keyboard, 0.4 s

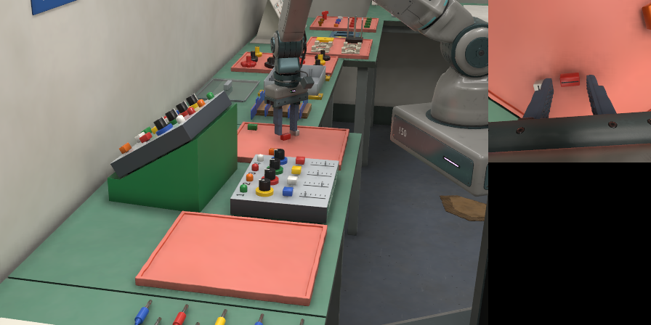R 110 597 1739, 1 100 0, -79 1 -62, 42. Base. Camera 1420, 0 37 93, 100 0 0

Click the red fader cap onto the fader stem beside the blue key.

> f14 x40
